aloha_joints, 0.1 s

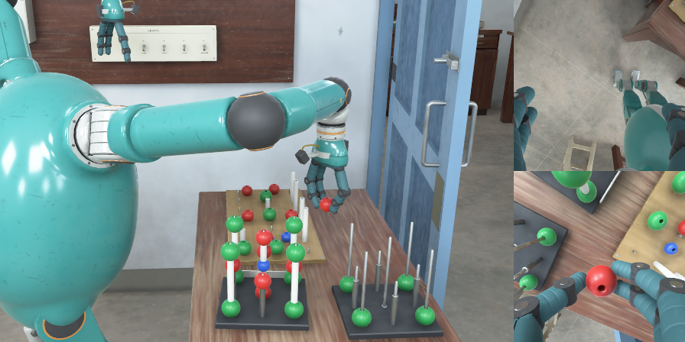R joints 84 97 -72 105 103 -86 -60, 408 -426 156, 0 -1 -100, 4 100 -1, 23, tips 0 -20 145, 12 20 146, -12 20 147. L joints 15 134 24 105 -39 100 -58, 294 326 389, 0 0 -100, 0 -100 0, 126, tips 0 75 145, 12 -74 147, -12 -74 147. Torso joints 478. Base. Camera -440 -1275 657, 58 74 -34, 79 -61 1
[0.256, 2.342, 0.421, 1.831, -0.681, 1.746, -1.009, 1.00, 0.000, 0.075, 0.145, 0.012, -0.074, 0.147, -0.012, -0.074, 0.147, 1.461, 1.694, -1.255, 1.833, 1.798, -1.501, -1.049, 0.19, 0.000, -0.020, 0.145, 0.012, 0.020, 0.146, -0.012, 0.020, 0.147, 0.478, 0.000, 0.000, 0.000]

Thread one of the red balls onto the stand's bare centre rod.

[0.257, 2.342, 0.421, 1.832, -0.681, 1.746, -1.009, 1.00, 0.000, 0.075, 0.145, 0.012, -0.074, 0.147, -0.012, -0.074, 0.147, 1.450, 1.757, -1.231, 1.728, 1.827, -1.547, -1.274, 0.07, 0.000, -0.013, 0.143, 0.012, 0.015, 0.145, -0.012, 0.014, 0.145, 0.478, 0.000, 0.000, 0.000]
